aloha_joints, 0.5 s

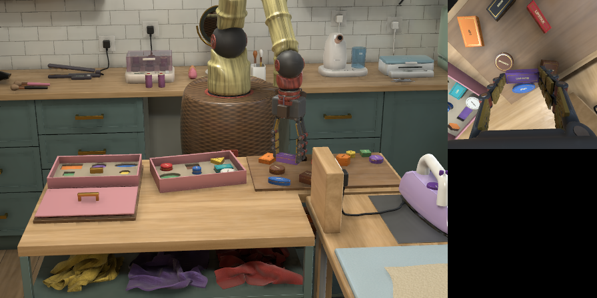R joints -19 16 33 94 1 38 49, 546 179 89, -1 1 -100, 52 86 1, 69. Torso joints 267. Camera 2557 -10 829, -94 0 -34, 0 100 -1
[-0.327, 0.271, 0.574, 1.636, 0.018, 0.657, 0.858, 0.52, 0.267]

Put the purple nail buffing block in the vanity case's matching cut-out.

[-0.092, 0.247, 0.589, 1.668, -0.001, 0.642, 0.138, 0.48, 0.267]
